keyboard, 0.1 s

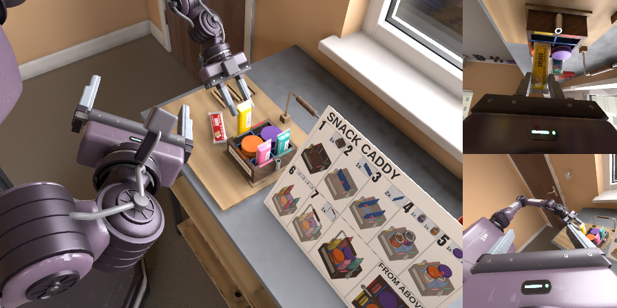R -120 387 393, -7 17 98, 90 43 -1, 110. L 26 717 707, 42 64 -64, 83 1 55, 35. Base. Camera 894, 0 79 62, 100 0 0

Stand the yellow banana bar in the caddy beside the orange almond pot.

L> f6 w1 x10
